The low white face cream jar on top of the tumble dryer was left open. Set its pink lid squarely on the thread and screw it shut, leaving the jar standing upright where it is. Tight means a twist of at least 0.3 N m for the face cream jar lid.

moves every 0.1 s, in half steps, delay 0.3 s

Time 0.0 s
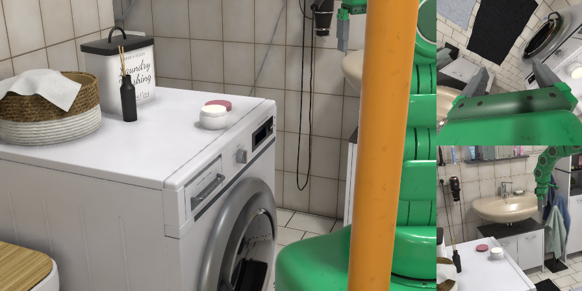C522 R581570579500600500406500466094e580471518

hold
R490502506500494500500
R473504514500484500500
R453510527500470500500
R432512539500458500500
R417516549500448500500
R407520555500440500500
R402526555500438500500
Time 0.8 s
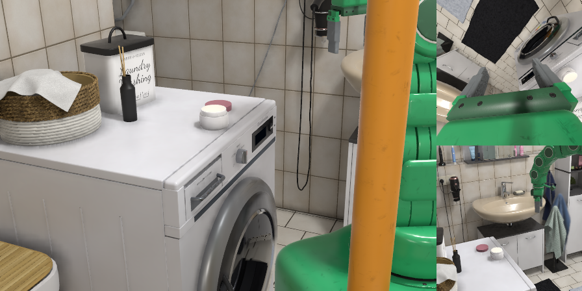C522 R574572583500600500413500451094e577472521

R401524556501436502500
R400528559501436502500
R400528559501436502500
R401530556501438502500
R401534556501438502500
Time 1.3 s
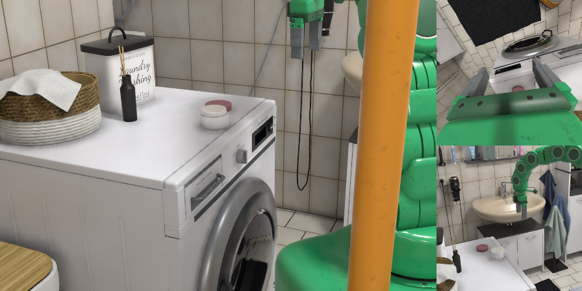C522 R549577597500600499452499412094e561480536

R402536558504436502500
R404538557504436502500
R408544552501438502500
R410548553501438502500
R419554548503442501500
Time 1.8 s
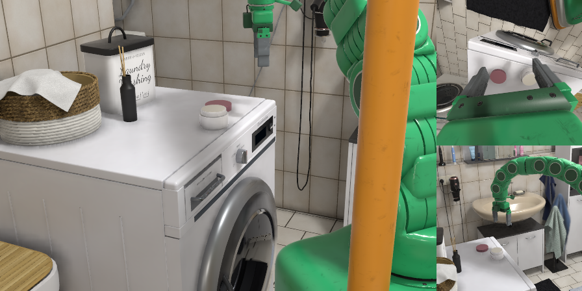C522 R523585613500600499509499400094e542494550

R432556539503448501500
R451554528501458502500
R470548521502468503500
R486536511504478502500
R495522503503486501500
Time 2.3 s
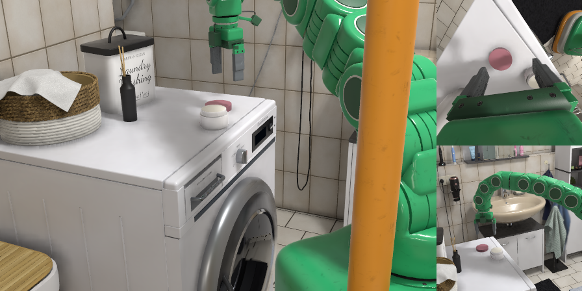C522 R502599625501600499558498418094e524515563

R499512498
R500506500500498500500
hold
hold
hold
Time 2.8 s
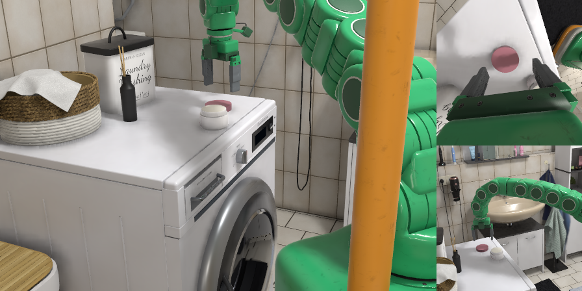C522 R499606627500600500569500428094e521522565

hold
R491512505
R485526509
R487544506
R492556502
R497550502
R499538503
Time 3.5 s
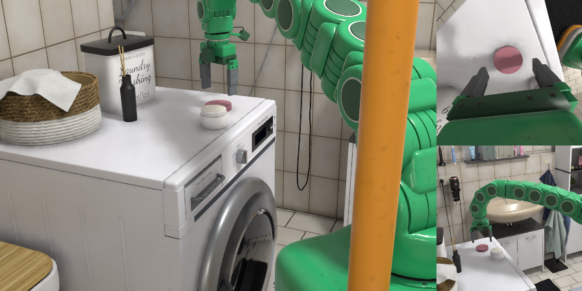C522 R497610629500600500569500428094e520525567

R501522502
R502512499501500502460
R502504499500500500460
R500500500500500500460
R498498501500500500460
